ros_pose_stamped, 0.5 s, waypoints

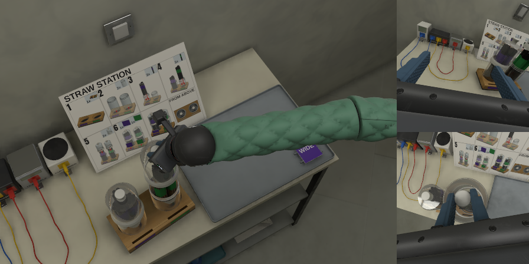R 863 28 373, 57 18 -80, 32 -95 1, 26. L 656 419 244, 97 -19 -12, -18 -98 8, 110. Base. Camera 379 233 1407, 39 -27 -88, -59 -81 -2
right_pose: {position: {x: 0.8633, y: 0.0284, z: 0.3725}, orientation: {x: -0.936, y: -0.157, z: -0.312, w: 0.046}}
right_gripper: {position: 0.0262}
left_pose: {position: {x: 0.6560, y: 0.4190, z: 0.2443}, orientation: {x: 0.748, y: -0.042, z: 0.656, w: 0.093}}
left_gripper: {position: 0.1100}
base: {forward: 0.0000, left: 0.0000, turn_left: 0.000}

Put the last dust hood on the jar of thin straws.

right_pose: {position: {x: 0.8635, y: 0.0278, z: 0.3175}, orientation: {x: -0.936, y: -0.157, z: -0.312, w: 0.046}}
right_gripper: {position: 0.0145}
left_pose: {position: {x: 0.6559, y: 0.4188, z: 0.2444}, orientation: {x: 0.748, y: -0.042, z: 0.656, w: 0.092}}
base: {forward: -0.0001, left: 0.0002, turn_left: 0.000}
